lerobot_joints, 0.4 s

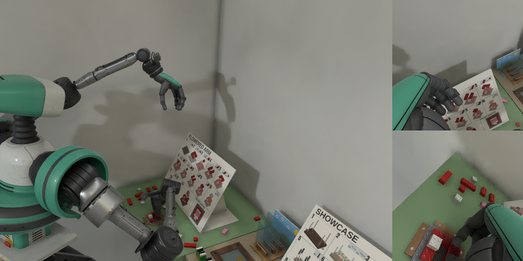R joints 24 51 -34 108 70 -57 -30, 447 -160 29, 2 3 -100, 50 87 4, 3, tips 15 34 124, 16 60 125, 6 45 62, -10 43 56, -22 42 51. L joints 125 -11 -81 36 111 -79 26, 509 -197 500, -27 -22 -94, -82 57 10, 45, tips 15 -17 124, 21 -77 125, 4 -77 125, -13 -77 122, -28 -80 109. Torso joints 267. Base. Camera -427 -862 878, 79 47 -38, 52 -85 3
{"right_j1.pos": 23.9, "right_j2.pos": 50.5, "right_j3.pos": -34.3, "right_j4.pos": 107.9, "right_j5.pos": 70.0, "right_j6.pos": -57.1, "right_j7.pos": -30.0, "right_grip.pos": 4, "right_thumb_x.pos": 15.1, "right_thumb_y.pos": 33.8, "right_thumb_z.pos": 124.1, "right_index_x.pos": 16.1, "right_index_y.pos": 59.6, "right_index_z.pos": 124.8, "right_middle_x.pos": 6.2, "right_middle_y.pos": 44.7, "right_middle_z.pos": 62.4, "right_ring_x.pos": -10.1, "right_ring_y.pos": 42.8, "right_ring_z.pos": 55.9, "right_little_x.pos": -22.1, "right_little_y.pos": 41.8, "right_little_z.pos": 51.1, "left_j1.pos": 124.7, "left_j2.pos": -11.4, "left_j3.pos": -81.3, "left_j4.pos": 35.6, "left_j5.pos": 111.4, "left_j6.pos": -78.7, "left_j7.pos": 26.0, "left_grip.pos": 47, "left_thumb_x.pos": 15.2, "left_thumb_y.pos": -17.1, "left_thumb_z.pos": 124.3, "left_index_x.pos": 20.8, "left_index_y.pos": -77.1, "left_index_z.pos": 124.9, "left_middle_x.pos": 3.7, "left_middle_y.pos": -76.8, "left_middle_z.pos": 125.0, "left_ring_x.pos": -12.9, "left_ring_y.pos": -77.4, "left_ring_z.pos": 121.7, "left_little_x.pos": -27.9, "left_little_y.pos": -79.6, "left_little_z.pos": 109.4, "t1.pos": 267.4, "forward.pos": 0.0, "left.pos": 0.0, "turn_left.pos": 0.0}

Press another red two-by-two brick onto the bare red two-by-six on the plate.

{"right_j1.pos": 23.3, "right_j2.pos": 51.2, "right_j3.pos": -34.0, "right_j4.pos": 108.1, "right_j5.pos": 70.7, "right_j6.pos": -56.8, "right_j7.pos": -30.5, "right_grip.pos": 0, "right_thumb_x.pos": 16.2, "right_thumb_y.pos": 44.3, "right_thumb_z.pos": 121.1, "right_index_x.pos": 17.5, "right_index_y.pos": 50.2, "right_index_z.pos": 121.7, "right_middle_x.pos": 6.2, "right_middle_y.pos": 44.8, "right_middle_z.pos": 62.4, "right_ring_x.pos": -10.2, "right_ring_y.pos": 42.9, "right_ring_z.pos": 55.5, "right_little_x.pos": -21.7, "right_little_y.pos": 41.9, "right_little_z.pos": 51.3, "left_j1.pos": 124.7, "left_j2.pos": -11.5, "left_j3.pos": -81.3, "left_j4.pos": 35.4, "left_j5.pos": 111.4, "left_j6.pos": -78.7, "left_j7.pos": 25.9, "left_grip.pos": 47, "left_thumb_x.pos": 15.1, "left_thumb_y.pos": -17.2, "left_thumb_z.pos": 124.3, "left_index_x.pos": 20.8, "left_index_y.pos": -77.6, "left_index_z.pos": 124.8, "left_middle_x.pos": 3.7, "left_middle_y.pos": -76.7, "left_middle_z.pos": 124.9, "left_ring_x.pos": -12.9, "left_ring_y.pos": -77.4, "left_ring_z.pos": 121.6, "left_little_x.pos": -28.0, "left_little_y.pos": -79.3, "left_little_z.pos": 109.3, "t1.pos": 267.3, "forward.pos": 0.0, "left.pos": 0.0, "turn_left.pos": 0.0}
